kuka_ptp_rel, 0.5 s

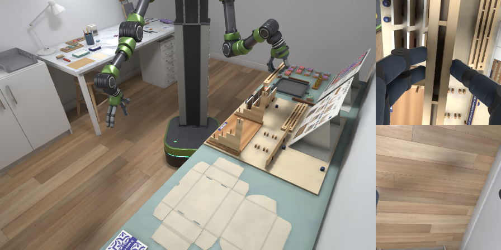R joints 10 53 22 2 -104 3, 691 -325 137, 19 -3 -98, 96 -22 19, 126, tips 0 -75 146, 12 74 147, -12 74 147. L joints 31 10 120 -25 -96 -165, 419 504 299, -15 8 -99, 50 87 0, 20, tips 0 19 144, 12 -18 146, -12 -18 147. Torso joints 698. Base. Camera 1711 167 914, -78 -10 -61, -10 99 -3

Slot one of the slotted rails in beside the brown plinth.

R: PTP_REL {A1 0.00, A2 0.16, A3 -0.35, A4 0.00, A5 0.18, A6 0.00}
L: PTP_REL {A1 -15.61, A2 -2.37, A3 -6.75, A4 -6.75, A5 0.67, A6 15.72}
L: GRIP(4.9)
